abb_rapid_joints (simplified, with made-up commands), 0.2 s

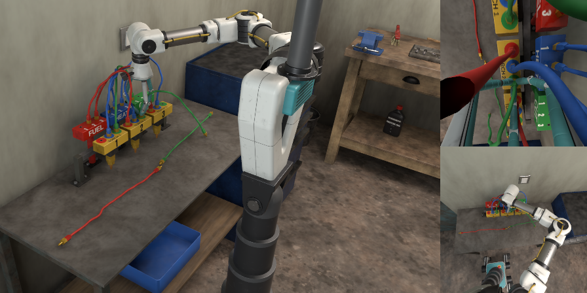R joints 86 48 -93 100 84 -83 88, 601 -245 170, 2 -1 -100, 82 -57 2, 7, tips 0 -7 196, 7 7 198, -11 7 198. Torso joints 438. Base. Camera -290 876 929, 38 -76 -53, -87 -49 8
MoveAbsJ [85.5,47.6,-93.5,100.4,84.1,-83.3,87.8], v10, fine, tool0;
g_MoveTo 7.0;
Set_thumb [0.0,-6.8,195.7];
Set_index [7.3,7.4,197.6];
Set_middle [-10.7,6.6,198.2];
Set_torso [438.2];
Set_base [0.0,0.0,0.0];

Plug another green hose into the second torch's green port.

MoveAbsJ [85.0,47.3,-95.0,99.5,84.5,-81.6,87.2], v50, fine, tool0;
g_MoveTo 50.1;
Set_thumb [0.0,22.6,182.0];
Set_index [-31.4,-18.3,173.8];
Set_middle [31.0,-18.1,174.0];
Set_torso [437.2];
